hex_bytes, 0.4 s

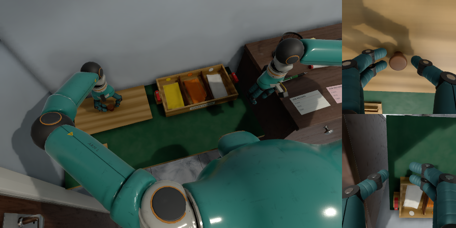R 323 657 433, -1 100 0, -94 -1 -34, 33, tips 0 -26 146, 12 25 147, -12 25 146. L -298 776 476, -1 100 0, 97 1 26, 40, tips 0 29 145, 12 -28 147, -12 -28 146. Base. Camera 814, -2 87 48, 100 3 0

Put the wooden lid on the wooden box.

8677E67DB8097E78C1BBC8008008008008008008008008007FD7FE82A800800800AFC800800800800800800800800800800800800
